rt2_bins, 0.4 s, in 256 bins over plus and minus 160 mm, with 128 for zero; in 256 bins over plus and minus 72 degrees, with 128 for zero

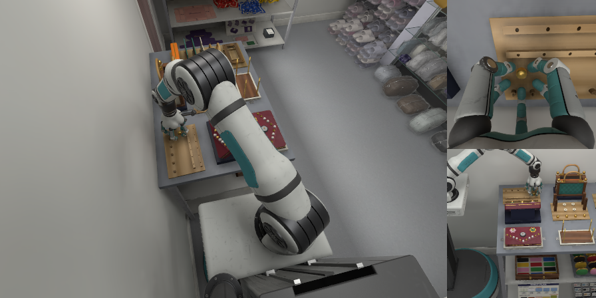R 600 283 22, 0 0 -100, -61 79 0, 45, tips 0 -31 146, 29 -9 146, 18 24 146, -18 25 146, -29 -9 146. Base. Head -12 60. Camera 8 175 824, 49 -10 -87, -21 -98 0

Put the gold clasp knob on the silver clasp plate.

0 128 123 129 128 128 128 183 128 128 128 129 127 129 128 128 128 128 128 128 128 128 128 128 128 128 128 128
